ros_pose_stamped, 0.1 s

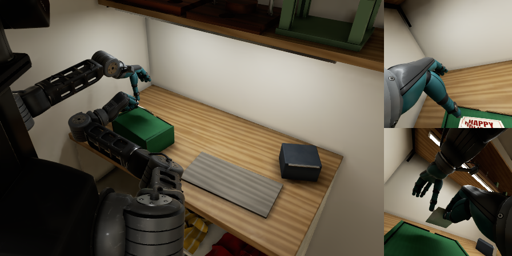R 685 -44 165, 66 -52 -54, 34 -43 84, 0, tips 17 43 124, 19 53 125, 6 45 63, -10 43 56. L 800 -47 172, 14 -29 -95, -97 15 -19, 96, tips 15 13 123, 22 -106 124, 5 -106 126, -12 -107 122. Base. Camera -261 -339 778, 80 7 -60, 9 -100 0
right_pose: {position: {x: 0.6854, y: -0.0438, z: 0.1648}, orientation: {x: 0.811, y: 0.333, z: 0.237, w: 0.418}}
right_gripper: {position: 0.0000}
right_thumb: {thumb_x: 0.0168, thumb_y: 0.0428, thumb_z: 0.1243}
right_index: {index_x: 0.0185, index_y: 0.0528, index_z: 0.1254}
right_middle: {middle_x: 0.0064, middle_y: 0.0445, middle_z: 0.0629}
right_ring: {ring_x: -0.0100, ring_y: 0.0429, ring_z: 0.0561}
left_pose: {position: {x: 0.8004, y: -0.0474, z: 0.1724}, orientation: {x: 0.633, y: -0.756, z: 0.159, w: 0.038}}
left_gripper: {position: 0.0960}
left_thumb: {thumb_x: 0.0146, thumb_y: 0.0127, thumb_z: 0.1227}
left_index: {index_x: 0.0216, index_y: -0.1063, index_z: 0.1240}
left_middle: {middle_x: 0.0046, middle_y: -0.1059, middle_z: 0.1257}
left_ring: {ring_x: -0.0122, ring_y: -0.1071, ring_z: 0.1220}
base: {forward: 0.0000, left: 0.0000, turn_left: 0.000}

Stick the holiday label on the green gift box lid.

right_pose: {position: {x: 0.6806, y: -0.0402, z: 0.1658}, orientation: {x: 0.816, y: 0.322, z: 0.231, w: 0.421}}
right_thumb: {thumb_x: 0.0201, thumb_y: 0.0559, thumb_z: 0.1192}
right_index: {index_x: 0.0194, index_y: 0.0389, index_z: 0.1194}
right_middle: {middle_x: 0.0064, middle_y: 0.0446, middle_z: 0.0629}
right_ring: {ring_x: -0.0099, ring_y: 0.0421, ring_z: 0.0558}
left_pose: {position: {x: 0.8012, y: -0.0481, z: 0.1734}, orientation: {x: 0.633, y: -0.756, z: 0.160, w: 0.038}}
left_thumb: {thumb_x: 0.0148, thumb_y: 0.0127, thumb_z: 0.1228}
left_index: {index_x: 0.0216, index_y: -0.1064, index_z: 0.1243}
left_middle: {middle_x: 0.0043, middle_y: -0.1060, middle_z: 0.1248}
left_ring: {ring_x: -0.0125, ring_y: -0.1063, ring_z: 0.1212}
base: {forward: 0.0001, left: 0.0000, turn_left: -0.001}
